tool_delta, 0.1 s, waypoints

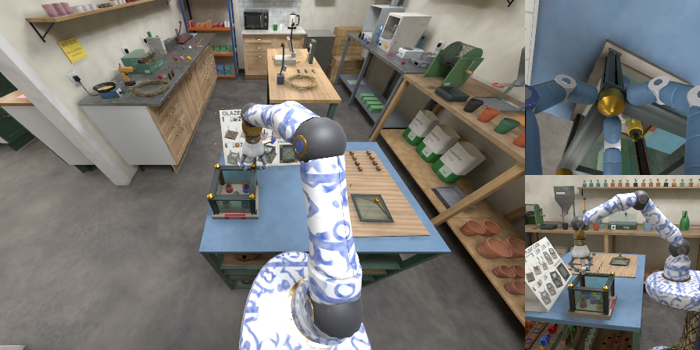R -37 558 539, -1 100 0, -5 0 -100, 30, tips 0 -24 132, 20 12 132, -20 11 132. Base. Head 0 49. Camera 1604, 0 75 66, 100 0 0

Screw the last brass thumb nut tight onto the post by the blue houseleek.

R500500500500500504491t500505500i496497500m504498500 E499500
